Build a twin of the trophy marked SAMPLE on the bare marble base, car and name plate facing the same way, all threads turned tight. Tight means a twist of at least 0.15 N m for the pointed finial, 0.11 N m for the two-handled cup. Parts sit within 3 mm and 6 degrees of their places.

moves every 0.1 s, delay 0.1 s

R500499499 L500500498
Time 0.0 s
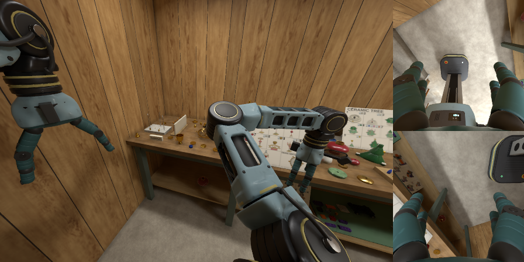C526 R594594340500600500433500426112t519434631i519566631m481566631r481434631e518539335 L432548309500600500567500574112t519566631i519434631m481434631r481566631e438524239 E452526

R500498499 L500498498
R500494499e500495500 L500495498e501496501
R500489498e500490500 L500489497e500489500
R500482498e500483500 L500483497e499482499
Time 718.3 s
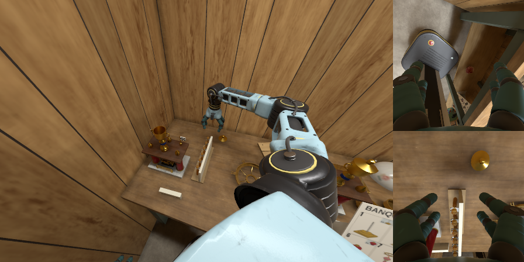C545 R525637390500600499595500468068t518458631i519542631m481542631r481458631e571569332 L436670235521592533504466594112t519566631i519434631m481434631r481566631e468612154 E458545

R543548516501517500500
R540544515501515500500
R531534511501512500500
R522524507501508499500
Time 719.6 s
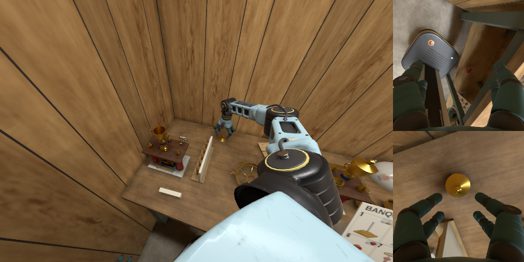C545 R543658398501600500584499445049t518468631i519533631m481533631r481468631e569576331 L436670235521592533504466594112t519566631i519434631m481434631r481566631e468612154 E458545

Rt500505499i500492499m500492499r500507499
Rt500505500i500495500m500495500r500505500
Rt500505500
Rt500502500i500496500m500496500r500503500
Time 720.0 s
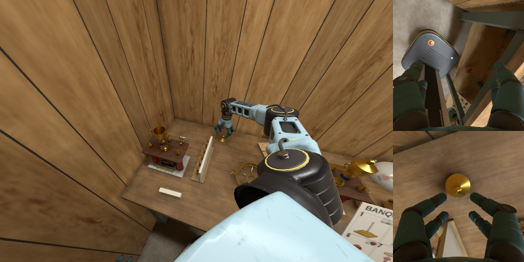C545 R543658398501600500584499445034t518475631i519525631m481525631r481475630e569576331 L436670235521592533504466594112t519566631i519434631m481434631r481566631e468612154 E458545

Rt500506498i500489497m500489497r500510497
R500500499t500501500i500499500m500499500r500500501
R499504499t500499501i500502501m500502501r500498501
R499509499501500501500
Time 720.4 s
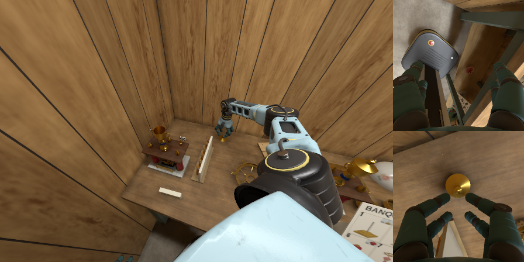C545 R543658398501600500584499445022t518480630i519518630m481518630r481481630e569576331 L436670235521592533504466594112t519566631i519434631m481434631r481566631e468612154 E458545

R498517499
R499522499
R500522498i500501500m500501500
R500518498
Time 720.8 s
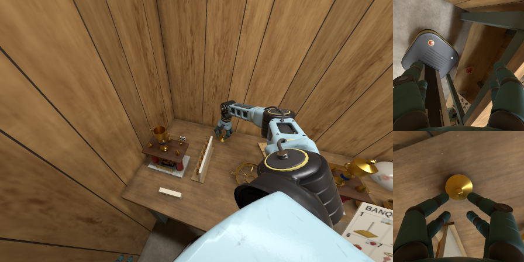C545 R543663398500600500584500445029t518477631i519522631m481522631r481478631e567578331 L436670235521592533504466594112t519566631i519434631m481434631r481566631e468612154 E458545

R500510499
hold
R500500499
hold
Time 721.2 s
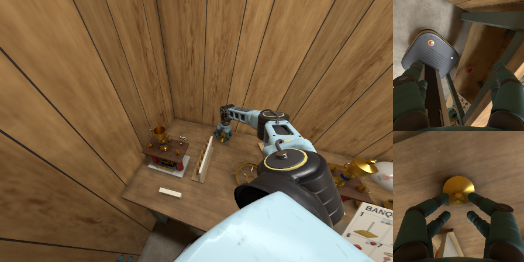C545 R543668398500600500584501445030t518477631i519523631m481523631r481477631e565581331 L436670235521592533504466594112t519566631i519434631m481434631r481566631e468612154 E458545

hold
Rt500506500i500495500m500495500r500505500
hold
Rt500506500i500495500m500495500r500505500
Rt500506500i500494500m500494500r500505500
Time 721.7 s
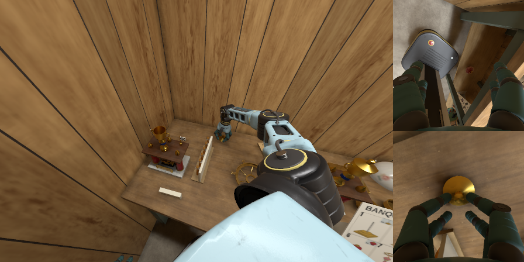C545 R543668398500600501584501445021t518482631i519519631m481519631r481481631e565581331 L436670235521592533504466594112t519566631i519434631m481434631r481566631e468612154 E458545

Rt500506500i500495500m500495500r500505500
Rt500506500i500495500m500495500r500505500
Rt500501500i500499500m500495500r500505500
Rt500503499i500495498m500497499r500503499
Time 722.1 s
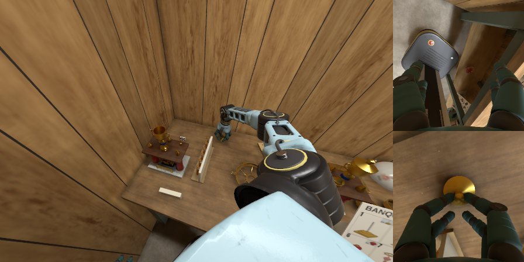C545 R543668398500600501584501445013t518487632i519516632m481514631r481487631e565581331 L436670235521592533504466594112t519566631i519434631m481434631r481566631e468612154 E458545

Rt500507496i500488495m500492496r500508496
Rt500511495i500483493m500487494r500512494
Rt500511495i500482492m500487494r500512494
hold
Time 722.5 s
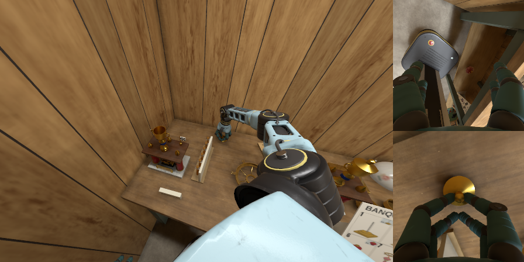C545 R543668398500600501584501445010t518488631i519515631m481506628r481494628e565581331 L436670235521592533504466594112t519566631i519434631m481434631r481566631e468612154 E458545

Rm500492496
Rt500511496
hold
hold
R500492499
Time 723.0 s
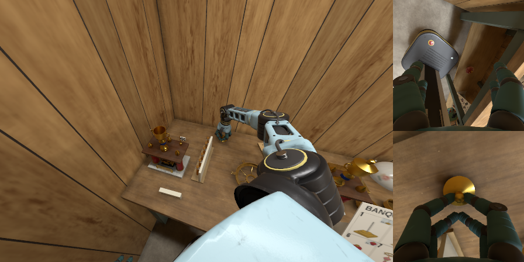C545 R543668398500600501584501445010t518488631i519515631m481506628r481494628e565581331 L436670235521592533504466594112t519566631i519434631m481434631r481566631e468612154 E458545

R500483499
R500467499
R499453498500499500500
R497440496
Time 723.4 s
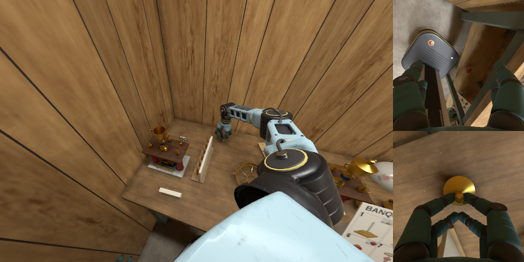C545 R543664398500600501584501445010t518488631i519515631m481506628r481494628e567578331 L436670235521592533504466594112t519566631i519434631m481434631r481566631e468612154 E458545

R493435493499497500500
R484436485499493500500
R474442477499489500500
R464450468499485500500
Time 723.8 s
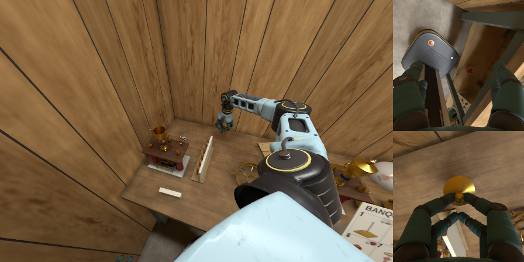C545 R540644396500600501585501448010t518488631i519515631m481506628r481494628e575569329 L436670235521592533504466594112t519566631i519434631m481434631r481566631e468612154 E458545

R458455464499483500500
R455459461499482500500
R454461461499482500500
R453461461499482500500
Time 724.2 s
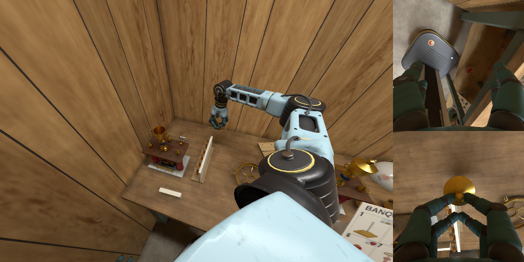C545 R528628385500600501593501464010t518488631i519515631m481506628r481494628e578565328 L436670235521592533504466594112t519566631i519434631m481434631r481566631e468612154 E458545

R453461460499481500500
R453461460499481500500
R453462460499481500500e479501512
R453461460499481500500e474500514
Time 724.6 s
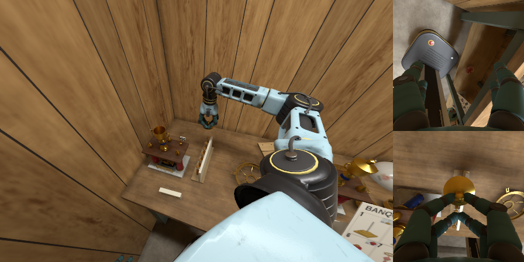C545 R512615373500600501599500485010t518488631i519515631m481506628r481494628e576564330 L436670235521592533504466594112t519566631i519434631m481434631r481566631e468612154 E458545

R453461460499482500500
R453461460499482500500
R453461460499481500500
R453461460499481501500e458489515
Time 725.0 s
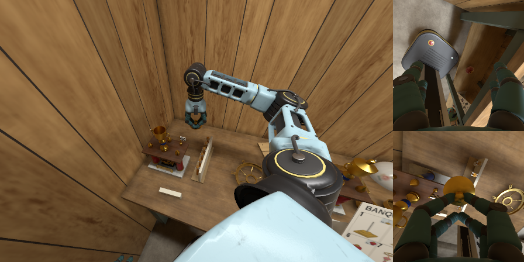C545 R497603360500600501600500506010t518488631i519515631m481506628r481494628e567565334 L436670235520592533504466594112t519566631i519434631m481434631r481566631e468612154 E458545

R454461460500481501500e458479513
R454461461500482500500e459470510 Le500500500
R455463461500482500500e457466507
R457473463500483500500e461465503
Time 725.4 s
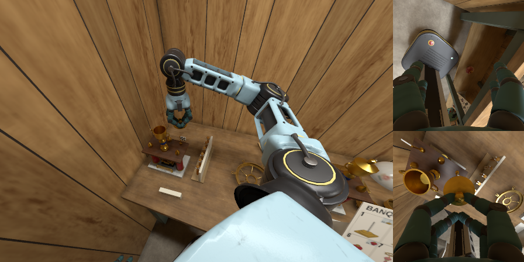C545 R481589347500600500596500527010t518488631i519515631m481506628r481494628e553559339 L436670235520592533504466594112t519566631i519434631m481434631r481566631e468612154 E458545

R462486467499485500500e467470500
R474501477499490501500e480480499
R486509488
R496511495500498501500
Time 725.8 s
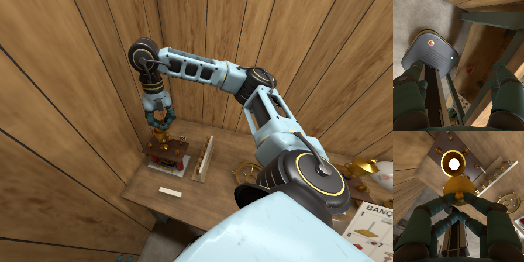C545 R468583336500600500590500544010t518488631i519515631m481506628r481494628e542549340 L436670235521592533504465594112t519566631i519434631m481434631r481566631e468612154 E458545

hold
hold
hold
hold
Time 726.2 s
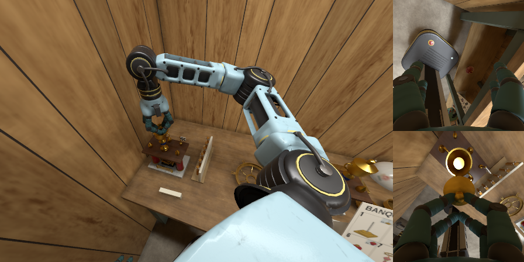C545 R467586335500600500589500545010t518488631i519515631m481506628r481494628e541549340 L436670235521592533504466594112t519566631i519434631m481434631r481566631e468612154 E458545

R498502505
R495505512
R489510524
R485515531
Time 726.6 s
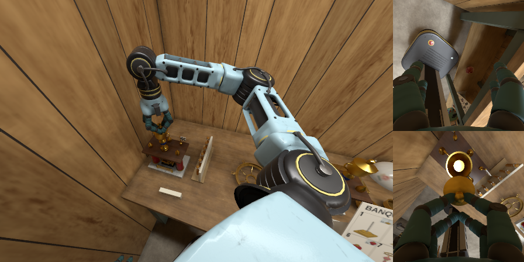C545 R466587338500600500589500545010t518488631i519515631m481506628r481494628e541549340 L436670235521592533504465594112t519566631i519434631m481434631r481566631e468612154 E458545

R486518527
R491518517
R496512507
hold
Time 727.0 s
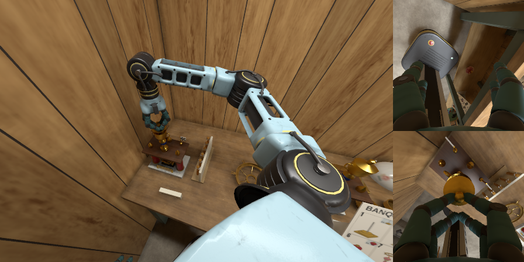C545 R462593346500600499589500545010t518488631i519515631m481506628r481494628e537551340 L437670235521592533504466594112t519566631i519434631m481434631r481566631e468612154 E458545

hold
hold
R500500499
hold
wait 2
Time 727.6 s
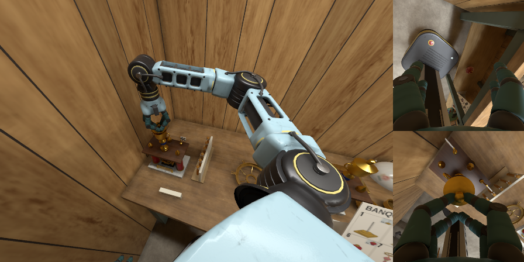C545 R461594347500600500589500545010t518488631i519515631m481506628r481494628e537552340 L436670235521592533504466594112t519566631i519434631m481434631r481566631e468612154 E458545

R501501499
R501502499
R501504499
R500505499
R500506499
R500505499
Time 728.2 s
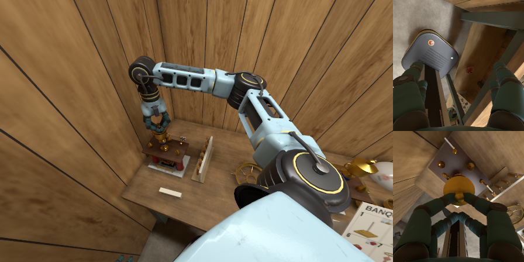C545 R461595347500600500589500545010t518488631i519515631m481506628r481494628e537553340 L436670235521592533504466594112t519566631i519434631m481434631r481566631e468612154 E458545

R501505499
R501504499
R501503499
R501499499
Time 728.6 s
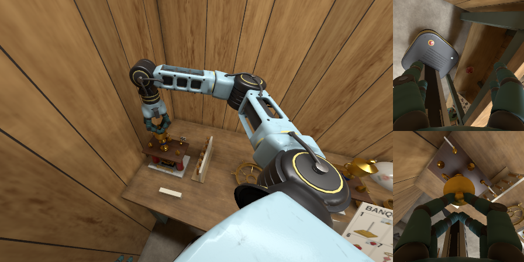C545 R461597347500600500589500545010t518488631i519515631m481506628r481494628e537553340 L436670235521592533504466594112t519566631i519434631m481434631r481566631e468612154 E458545

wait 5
Rt500509496i500486494m500494497r500506497
Rt500503499i500495498m500498499r500502499
Rt500499500i500501500m500501500r500499500
Rt500497500i500503500m500503500r500497500
Rt500495500i500504500m500505500r500495500
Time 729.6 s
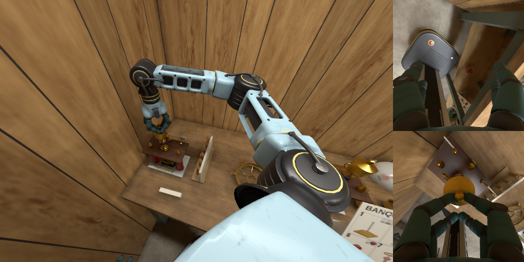C545 R461597347500600500589500545013t518487631i519516631m481507628r481493628e537553340 L436670235521592533504466594112t519566631i519434631m481434631r481566631e468612154 E458545

Rt500484500i500515500m500517502r500483502
Rt500476500i500523500m500527503r500473503
Rt500481500i500517500m500524502r500476502
Rm500516501r500484501
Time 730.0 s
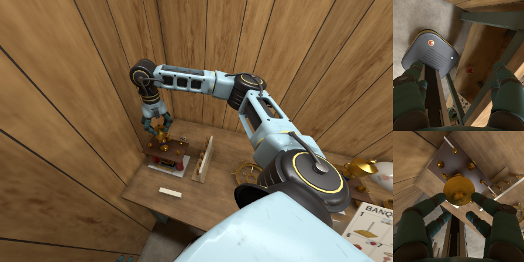C545 R462597347500600500589500545048t518468631i519532632m481526631r481474631e537553340 L436670235521592533504466594112t519566631i519434631m481434631r481566631e468612154 E458545

Rm500508500
Rm500504500
Rr500498500
hold
Rm500501500
hold
R500494499
